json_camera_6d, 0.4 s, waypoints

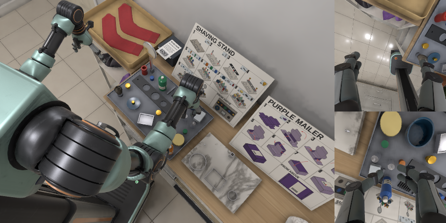R 87 4 1021, 1 41 91, -96 -25 12, 30, tips 0 -24 146, 12 23 147, -12 23 147. L -353 -263 1049, 0 42 91, 88 42 -20, 126, tips 0 75 145, 12 -74 147, -12 -74 147. Base. Camera 1032, 0 -41 -91
{"right": {"position": [0.087, 0.004, 1.021], "rotation": [-0.280, 0.875, -0.396, -0.960, -0.251, 0.124], "gripper": 0.030, "thumb": [0.000, -0.024, 0.146], "index": [0.012, 0.023, 0.147], "middle": [-0.012, 0.023, 0.147]}, "left": {"position": [-0.353, -0.263, 1.049], "rotation": [0.469, -0.804, 0.366, 0.883, 0.425, -0.198], "gripper": 0.126, "thumb": [0.000, 0.075, 0.145], "index": [0.012, -0.074, 0.147], "middle": [-0.012, -0.074, 0.147]}, "base": [0.000, 0.000, 0.000]}

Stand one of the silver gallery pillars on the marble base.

{"right": {"position": [0.086, 0.023, 1.063], "rotation": [-0.280, 0.875, -0.396, -0.960, -0.254, 0.117], "gripper": 0.030, "thumb": [0.000, -0.024, 0.146], "index": [0.012, 0.023, 0.147], "middle": [-0.012, 0.023, 0.147]}, "left": {"position": [-0.353, -0.263, 1.049], "rotation": [0.469, -0.804, 0.366, 0.883, 0.425, -0.198], "gripper": 0.126, "thumb": [0.000, 0.075, 0.145], "index": [0.012, -0.074, 0.147], "middle": [-0.012, -0.074, 0.147]}, "base": [0.000, 0.000, 0.000]}
